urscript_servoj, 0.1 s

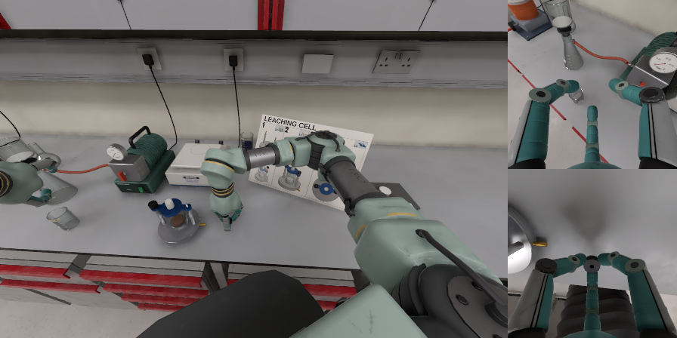R joints 84 28 -89 113 -132 109 8, 432 -87 53, 0 0 -100, -75 -66 0, 19, tips 0 -19 146, 16 8 145, -15 8 144. L joints 92 60 -84 114 -164 91 -16, 626 354 239, 79 19 -58, 48 -78 40, 50, tips 0 37 147, 27 -16 147, -27 -16 147. Torso joints 406. Base. Head -24 40. Camera 104 -33 552, 70 -31 -65, -41 -91 0
servoj([1.4577, 0.4927, -1.5589, 1.9782, -2.2953, 1.9109, 0.1437]) # right
rq_move(220) # right
set_thumb([0.000, -0.019, 0.146]) # right
set_index([0.016, 0.008, 0.145]) # right
set_middle([-0.015, 0.008, 0.144]) # right
servoj([1.6108, 1.0412, -1.4662, 1.9932, -2.8639, 1.5917, -0.2790]) # left
rq_move(165) # left
set_thumb([0.000, 0.037, 0.147]) # left
set_index([0.027, -0.016, 0.147]) # left
set_middle([-0.027, -0.016, 0.147]) # left
set_torso([0.406])
set_base([0.000, 0.000, 0.0000])
set_head([-0.4187, 0.6973])

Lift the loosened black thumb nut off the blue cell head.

servoj([1.3894, 0.4957, -1.5773, 1.9649, -2.3527, 1.8781, 0.2303]) # right
rq_move(247) # right
set_thumb([0.000, -0.009, 0.141]) # right
set_index([0.004, 0.001, 0.139]) # right
set_middle([-0.004, 0.001, 0.139]) # right
servoj([1.6727, 0.9894, -1.5264, 1.9728, -2.7655, 1.6259, -0.4957]) # left
rq_move(204) # left
set_thumb([0.000, 0.025, 0.143]) # left
set_index([0.010, -0.006, 0.139]) # left
set_middle([-0.010, -0.006, 0.139]) # left
set_base([0.000, 0.000, 0.0003])
